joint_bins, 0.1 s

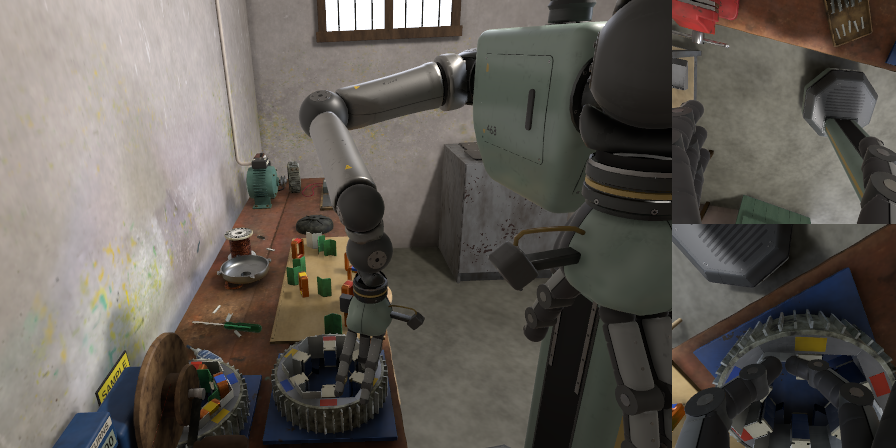R joints 82 2 -113 99 -71 -10 130, 379 33 98, -2 -4 -100, 55 83 -4, 2, tips 0 -11 144, 23 101 131, 0 9 145, -23 102 130. L joints 17 136 -21 135 -57 31 -141, 302 451 400, 0 0 -100, 0 -100 0, 126, tips 0 76 145, 23 -74 147, 0 -74 147, -23 -74 147. Torso joints 817. Base. Camera 529 684 649, -13 -92 -38, -99 16 -4

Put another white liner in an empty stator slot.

127 128 128 128 128 128 128 0 128 128 128 128 125 130 128 128 128 128 128 128 128 128 128 128 128 128 128 255 128 128 128 128 128 128 128 128 128 128 128 128 128 128 128 128
